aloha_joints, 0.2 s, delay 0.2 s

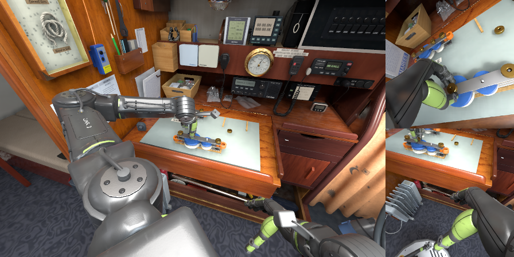R joints 24 -7 -44 119 -146 101 -144, 281 141 63, -42 30 -86, 73 67 -12, 96, tips 15 -12 123, 21 106 124, 4 106 125, -13 107 122, -28 104 102. L joints 82 104 -91 123 50 -73 82, 333 535 70, 0 0 -100, -58 -82 0, 18, tips 16 -30 124, 24 -63 125, 6 -63 124, -10 -40 64, -21 -39 58. Torso joints 346. Base. Head 59 38. Camera 64 77 527, 40 67 -62, 86 -51 0
[1.433, 1.824, -1.594, 2.147, 0.870, -1.282, 1.428, 0.19, 0.016, -0.030, 0.124, 0.024, -0.063, 0.125, 0.006, -0.063, 0.124, -0.010, -0.040, 0.064, -0.021, -0.039, 0.058, 0.423, -0.114, -0.772, 2.085, -2.548, 1.761, -2.520, 1.00, 0.015, -0.012, 0.123, 0.021, 0.106, 0.124, 0.004, 0.106, 0.125, -0.013, 0.107, 0.122, -0.028, 0.104, 0.102, 0.346, 0.000, 0.000, 0.000, 1.037, 0.672]

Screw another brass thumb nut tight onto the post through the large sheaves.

[1.373, 1.961, -1.564, 2.018, 1.296, -0.779, 0.447, 0.02, 0.015, -0.045, 0.120, 0.022, -0.055, 0.123, 0.006, -0.058, 0.122, -0.010, -0.040, 0.059, -0.020, -0.040, 0.055, 0.427, -0.117, -0.771, 2.087, -2.547, 1.766, -2.517, 1.00, 0.015, -0.012, 0.123, 0.021, 0.106, 0.124, 0.004, 0.106, 0.125, -0.013, 0.107, 0.122, -0.028, 0.104, 0.102, 0.345, 0.000, 0.000, 0.000, 1.037, 0.671]
